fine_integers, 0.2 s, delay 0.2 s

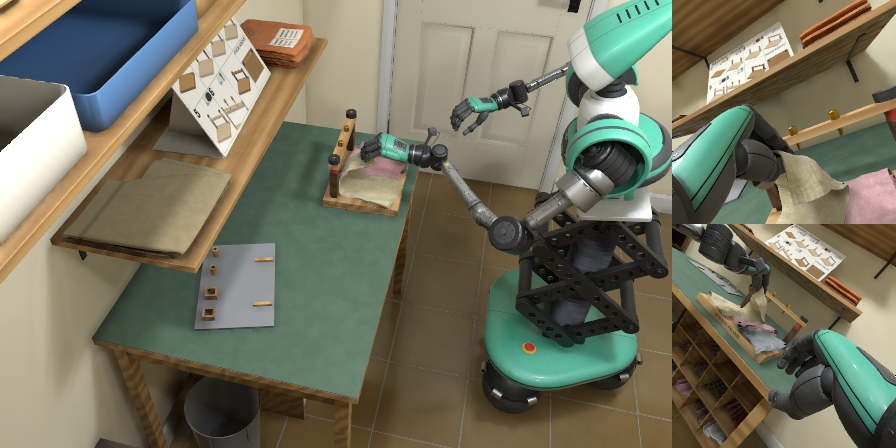R 433 -226 94, 49 31 -81, 70 42 58, 29, tips 15 25 124, 21 69 125, 4 69 125, -12 69 121, -27 71 110. L 696 51 148, 80 -10 -59, -60 -19 -78, 0, tips 13 -37 125, 17 -50 125, 4 -49 127, -12 -47 121, -27 -49 109. Base. Camera 388 1593 1286, 19 -71 -67, -97 -26 0
43347,-22649,9390,13401,23923,7710,2942,1490,2464,12431,2060,6903,12496,411,6909,12513,-1238,6901,12147,-2716,7086,10954,69573,5107,14832,-18293,15902,-10272,0,1266,-3726,12547,1723,-4988,12522,363,-4853,12656,-1204,-4718,12137,-2719,-4858,10908,0,0,0

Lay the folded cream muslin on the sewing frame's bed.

43356,-22644,9400,13400,23921,7711,2935,1528,2401,12462,2057,6908,12494,408,6903,12517,-1235,6907,12144,-2710,7102,10955,67767,4549,12928,-18328,15741,-11442,0,1735,-6239,11578,1918,-3635,12000,437,-4135,12280,-1204,-4712,12137,-2707,-4931,10906,6,12,0
